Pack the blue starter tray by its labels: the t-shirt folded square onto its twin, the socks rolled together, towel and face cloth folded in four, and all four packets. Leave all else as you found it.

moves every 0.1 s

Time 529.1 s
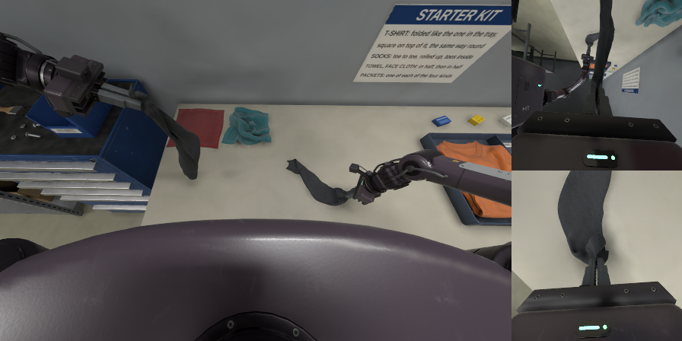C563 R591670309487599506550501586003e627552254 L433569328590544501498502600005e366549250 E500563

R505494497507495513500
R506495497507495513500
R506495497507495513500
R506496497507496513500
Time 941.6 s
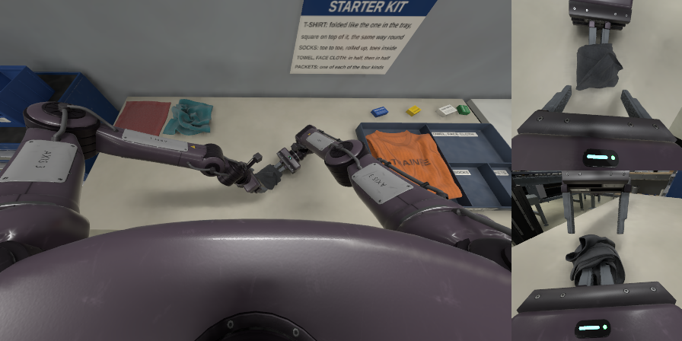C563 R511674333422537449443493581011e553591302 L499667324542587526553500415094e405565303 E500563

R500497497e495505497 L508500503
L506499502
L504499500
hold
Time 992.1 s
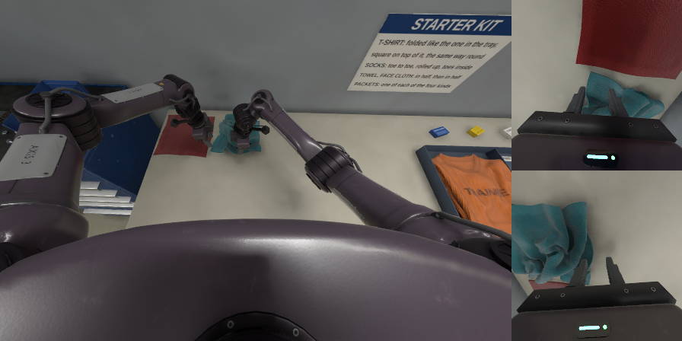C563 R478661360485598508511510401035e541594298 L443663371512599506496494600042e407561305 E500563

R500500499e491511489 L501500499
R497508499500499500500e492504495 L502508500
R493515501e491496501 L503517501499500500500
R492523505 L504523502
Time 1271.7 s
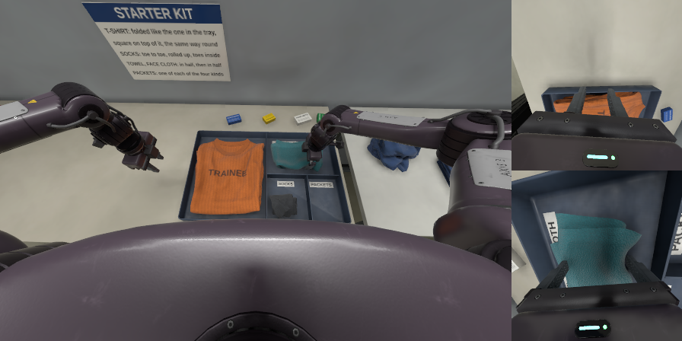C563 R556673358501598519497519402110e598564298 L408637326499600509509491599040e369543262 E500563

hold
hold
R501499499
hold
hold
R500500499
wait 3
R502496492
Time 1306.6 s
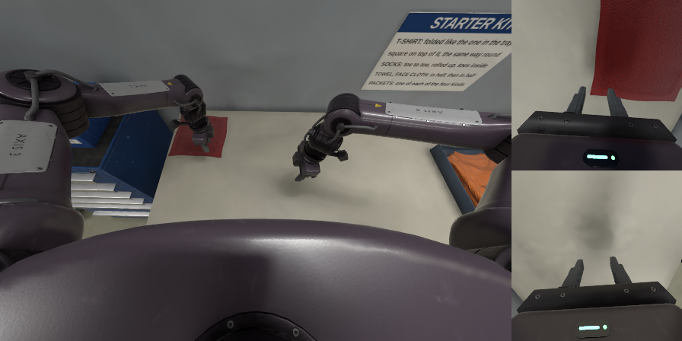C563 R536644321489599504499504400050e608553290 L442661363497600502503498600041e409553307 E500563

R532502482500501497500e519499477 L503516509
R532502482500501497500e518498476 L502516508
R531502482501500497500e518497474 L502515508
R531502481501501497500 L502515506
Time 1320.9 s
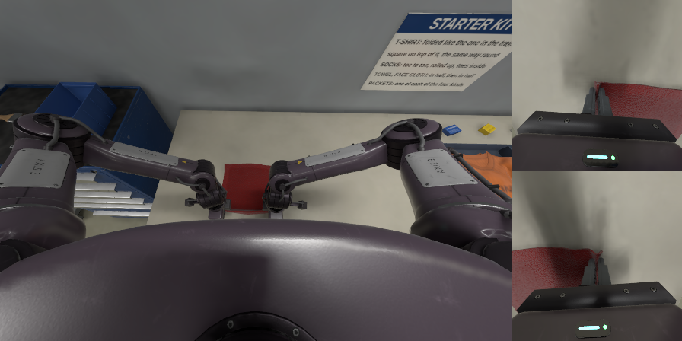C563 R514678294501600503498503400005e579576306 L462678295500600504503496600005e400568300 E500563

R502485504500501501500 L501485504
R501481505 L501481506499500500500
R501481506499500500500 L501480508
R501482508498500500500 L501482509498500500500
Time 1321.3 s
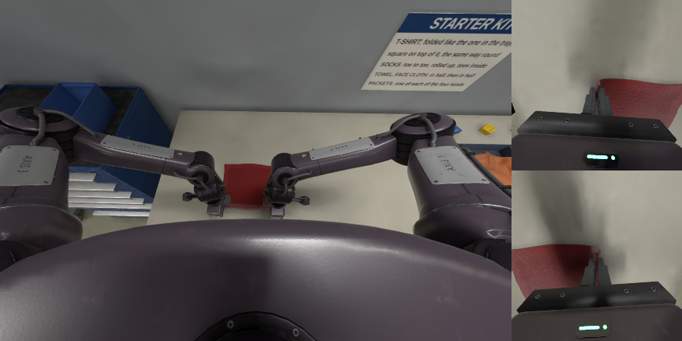C563 R514671296500600503497503400005e581572306 L462671298500600503502497600005e398564300 E500563

R502483511497501500500 L501483512497500501500
R502484514496500500500 L501484515496500501500
R501485516495500500500 L502485516496500500500
R501487516495500500500 L502487516496500500500
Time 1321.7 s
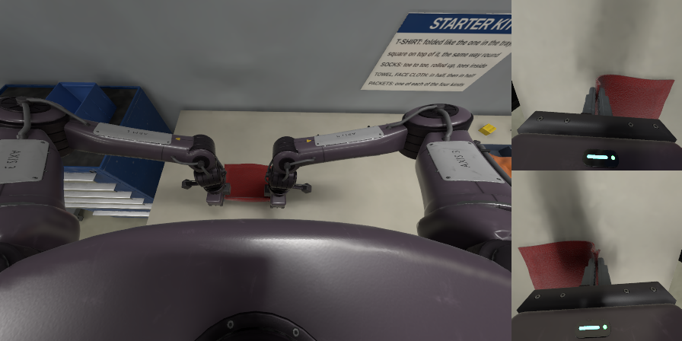C563 R515665302500600498497498400004e583567307 L463665303500600498503502600005e398559301 E500563

R501490517496500500500 L501491516495500500500
R502493517495500500500 L501493517495500500500e507492506
R502495518494500500500 L501495518494500501500
R502496519494500500500e495493504 L502495519494500501500
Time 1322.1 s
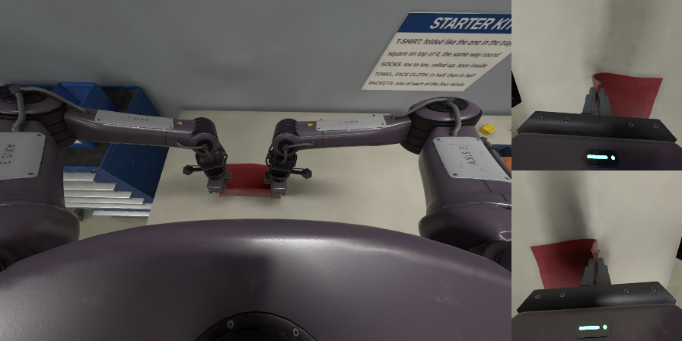C563 R515660311500599489497489401004e583564307 L463661312500599489502511599005e401556303 E500563

R502497519494500500500e492493505 L502497519494500500500
R502498519494500500500e492496504 L502498519494500500500
R501500518493500500500e487494506 L501500518493500500500
R501503517492500500500e482490508 L501503518492500501500
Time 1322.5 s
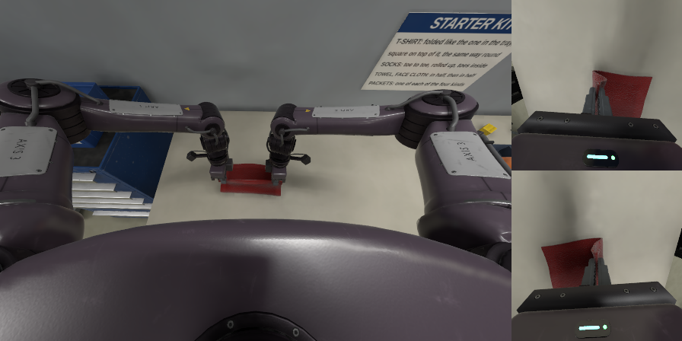C563 R516660319499598479497479402004e578562309 L464660321500598480502520598005e407556306 E500563

R501506518492500500500e478492508 L500506517492500501500
R501508518492500500500e475495507 L501507517492500500500
R501508517492500500500e473501506 L501509516492500500500
R501509515492500500500e470506505 L500510515492500501500
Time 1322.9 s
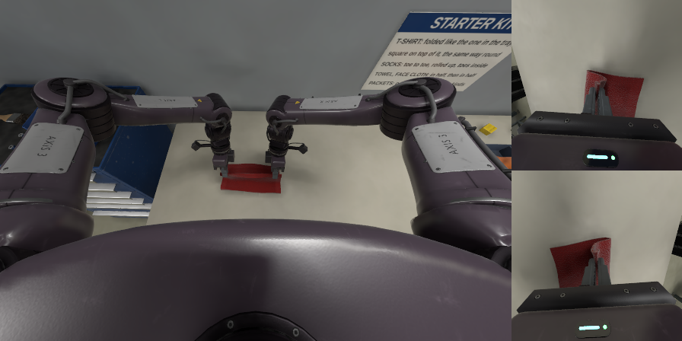C563 R516663327499595467497467406004e568559312 L464663329499595467502533594005e417558310 E500563

R501511513492500500500 L500511513492500501500
R501513513493500500500 L501512512493500500500e540511506
R501514513495500500500 L500513513495500500500e541510504
R501513512497500500500 L500513513497500500500e540513501
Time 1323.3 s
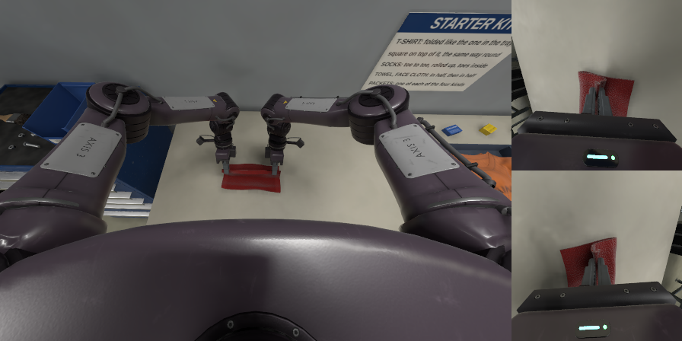C563 R516669334499590457497457410004e554564313 L464669335499590457502543590005e432563312 E500563

R501511509 L500511510
R501508506 L500508506
R501504502 L500504502
hold
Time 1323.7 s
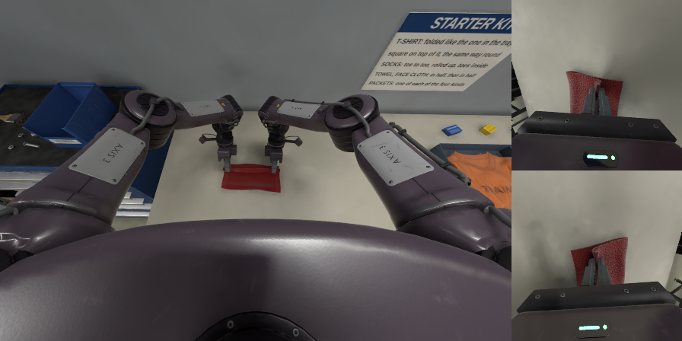C563 R516673338499590456497456410004e546568312 L465673339499590456502544590005e441567312 E500563

hold
hold
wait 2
R501498495 L499499495
hold
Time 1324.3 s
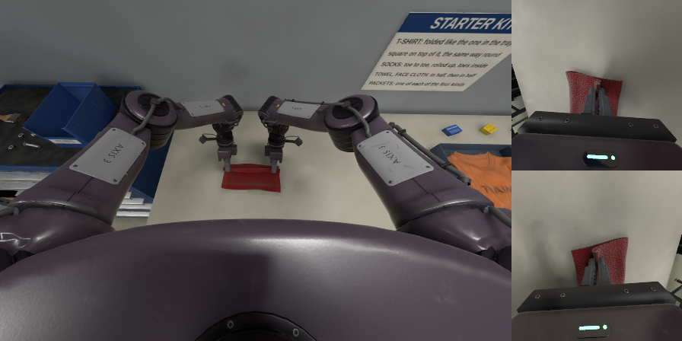C563 R516673338499590457497457410004e547568312 L465673339499590457502543590005e441567312 E500563

hold
hold
R502501500499500500500 L499500498
R502503502499500500510 L500502499500500500510
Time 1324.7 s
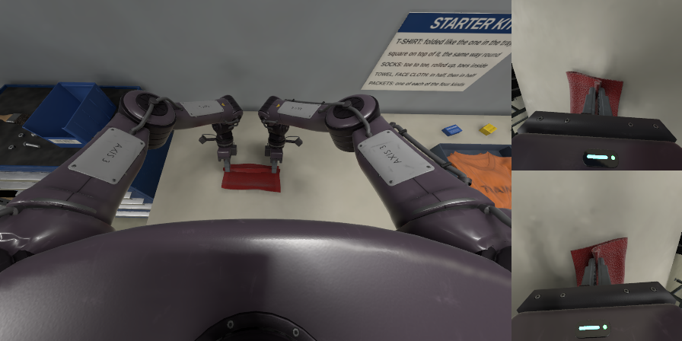C563 R516673338499590456497456410004e545569312 L464673339499590457502543590005e441567312 E500563

R501502503500500500505 L500503500500500500505
R501501502500500500525 L499501501500500500525
R501498501 L499498501
R501495500500500500536 L500496500500500500527
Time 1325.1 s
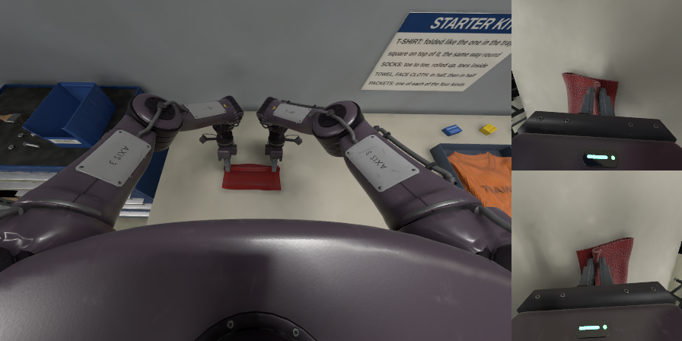C563 R516674340499590456497456410014e540571310 L464674340499590457502543590010e443568311 E500563

R501494499 L500494499
R501494498 L500494499
hold
L500498497
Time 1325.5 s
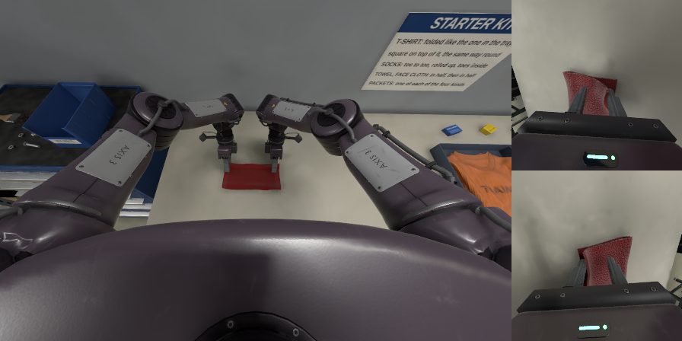C563 R516673341499590456497456410040e540570310 L465673341499590457502543590038e444567311 E500563

hold
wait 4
R501498496
R501498495
hold
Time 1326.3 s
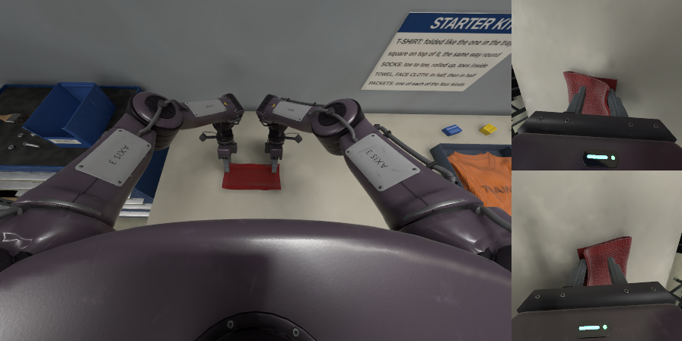C563 R516673341499590456497456410040e541570311 L465673341499590457502543590041e444567311 E500563

hold
hold
R501490504504500500500 L500490506503500500500
R502482512507500500504 L500482514506500500503
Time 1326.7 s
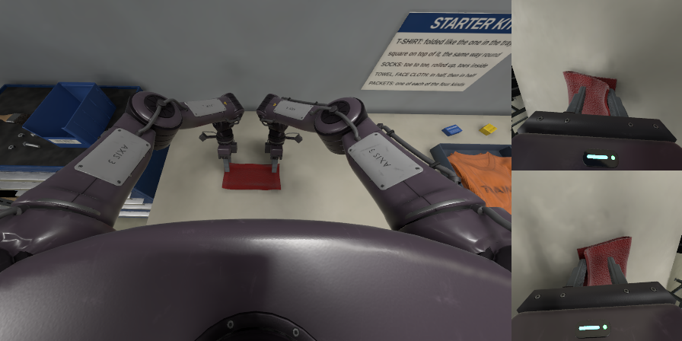C563 R516671342499591458497458409040e543568311 L465671342499591458502542591041e443566312 E500563

R503476514509498500500 L500476517509500500500
R502475511510495501500e525475506 L499475514511500500500
R502477505509490502500e522477505 L496476507509500500500
R502483498506486503508e516482501 L493481499506500500500
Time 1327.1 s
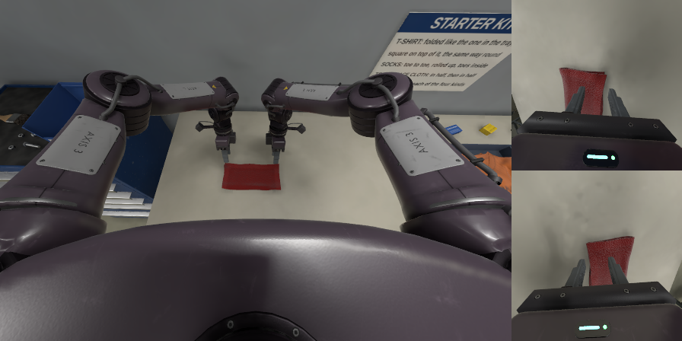C563 R517661347500596471505471405044e555557314 L464661349499596471503529596044e431556313 E500563

R502487495505484504500 L491485495505500499500
R503488494504483503500 L489486495506499499500
R503489492504483503500 L486487494506499500500
R502490491505483503504 L485488493505500500500
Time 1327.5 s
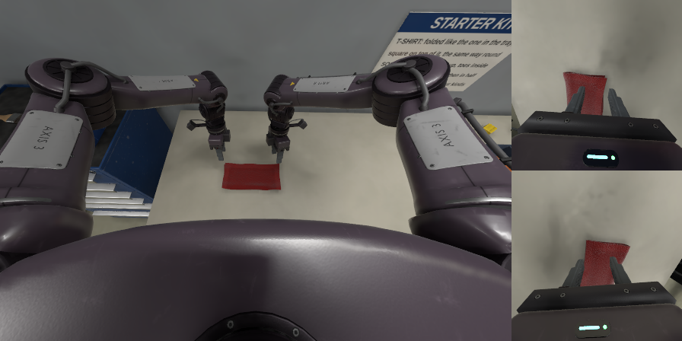C563 R518657346502597477528477407048e562551314 L460656348500598479502521598044e418551311 E500563

R502492491505483504500 L485489492505500499500
R503494491504483504500 L485490492505500499500
R502495492504483503500 L485491492505500500500
R501497492504483503504 L486491492505500500500
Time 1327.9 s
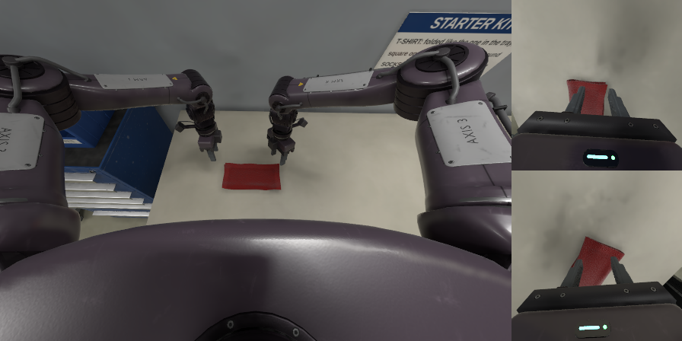C563 R519654343502599484552486416052e569546313 L453651345501599486502514599044e407547306 E500563

R501499492504483503500 L488491492504500500500
R501499492503483502500 L489491492504500500500
R501499493503483502500 L490491491504500500500
R501500493503483502500e502493499 L490491490503500500500
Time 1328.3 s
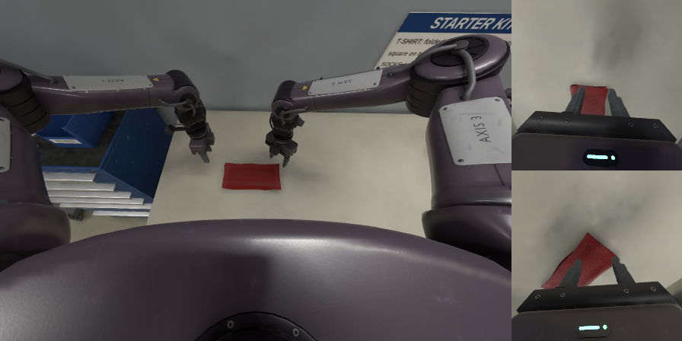C563 R519653339501600490575493434056e572543312 L447647341501600494502506600044e398544301 E500563

R501502492502483502500e500493500 L490491489503500501500e488493491
R501502492502483502505 L490491488504500501500e488491490
R500503492502483502500 L491492488504500500500
R500503491503482502500 L491493487503500500500
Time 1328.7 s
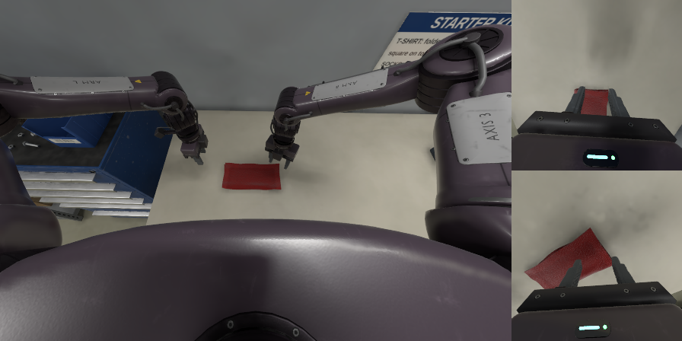C563 R519654337500600494588497453056e573541312 L444644338500600499502501600044e391541295 E500563

R500503492503482502500 L491492487503500500500
R500505492503483502500 L491493486504500501500
R500507491502483502500 L491494485504500501500
R500508492502483502504e507509499 L492494485503500500500
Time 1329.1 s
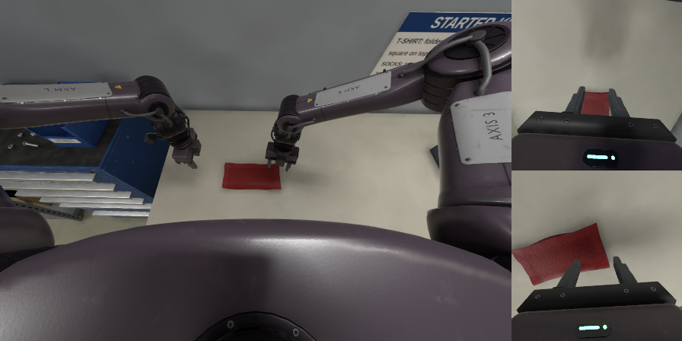C563 R519656334499600498598501478061e574540312 L439641332500600504502496600044e385540289 E500563

R500507493502486502500 L494495488502500500500
R500505495502490502500 L496496491502500500500
R501503497501495501500
hold
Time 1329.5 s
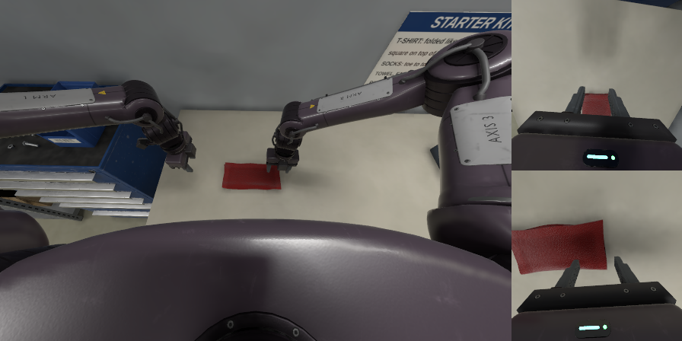C563 R519659332496600500600504497065e576542312 L437639328500600508502492600044e381540284 E500563

hold
hold
hold
hold
R500499500
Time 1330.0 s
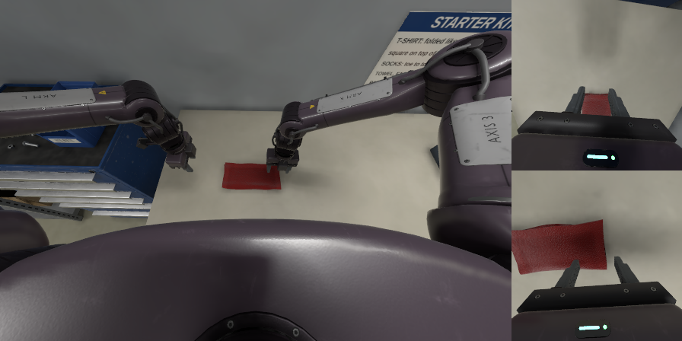C563 R519659331496600500600504497065e576542311 L437639328500600508502492600044e381540284 E500563

R500499501 L502499500
hold
R501500500
hold
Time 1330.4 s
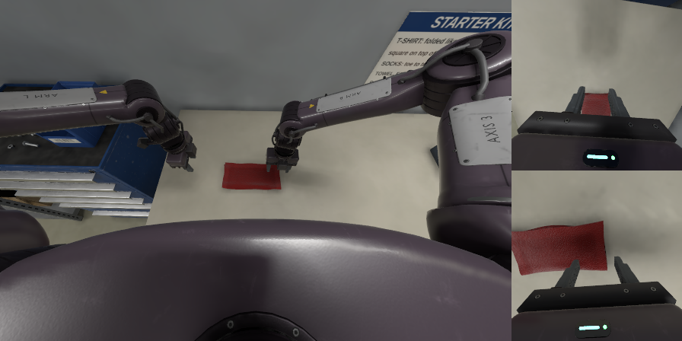C563 R518659332496600500600504497065e576542311 L437639328500600508502492600044e381540285 E500563

hold
R501505499
R501511499500500500496
R500518500e497518502 Le501500502
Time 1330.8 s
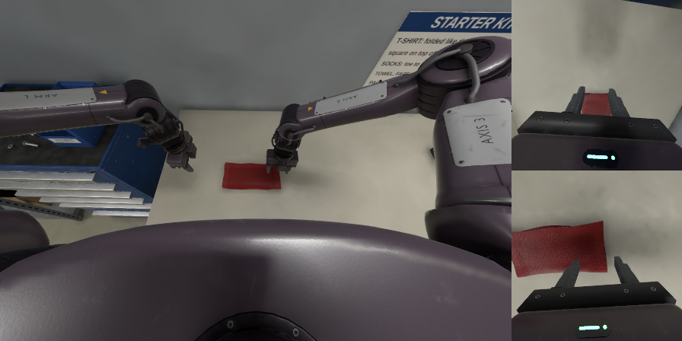C563 R519663332496600500600504497065e575544312 L437639328500600508502492600044e381540285 E500563

R500523500500499501500e500525500
R500526500e500528499
R500525500501500501496e500528498
R501520500e497520499
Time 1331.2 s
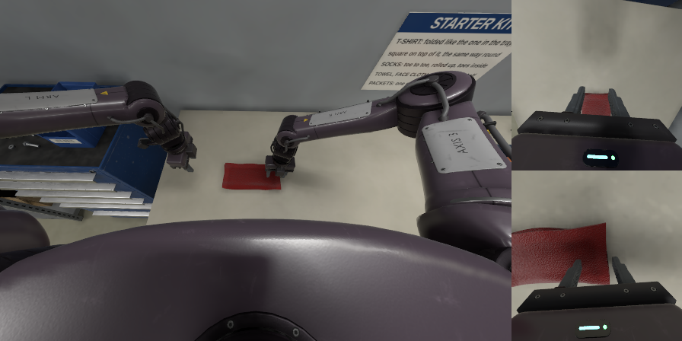C563 R518674332495600499600505498057e575556311 L437640328500600508502492600044e381541285 E500563

R501513500e495513500
R500506500
hold
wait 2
R501500499
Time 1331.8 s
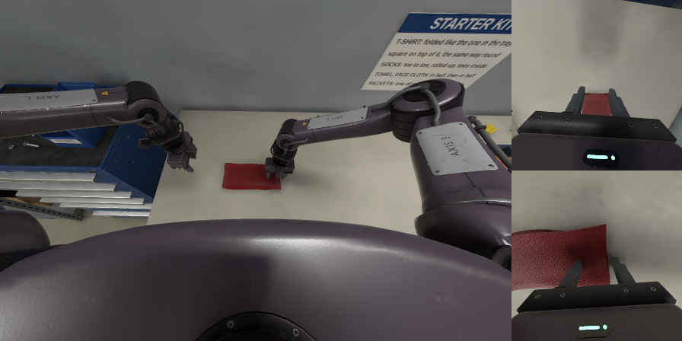C563 R518677333495600500600505498057e575559311 L437640328500600508502492600044e381541285 E500563

R501501499
hold
R501501499
hold
